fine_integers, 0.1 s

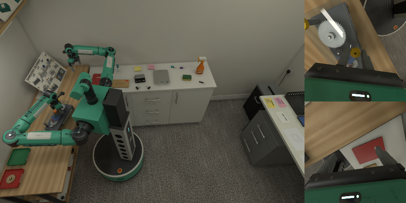R 457 -463 214, 0 0 -100, -8 -100 0, 110. L 397 13 139, 1 0 -100, -87 50 -1, 34. Base. Camera -552 720 1406, 13 -60 -79, -98 -20 0
45703,-46314,21398,-31371,1203,-77,11000,39692,1338,13859,-15739,27097,-99,3389,0,0,0

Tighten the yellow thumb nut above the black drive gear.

45711,-46278,21427,-31373,1202,-84,11000,39759,1440,13887,-21916,22381,-43,3389,-1,-6,0
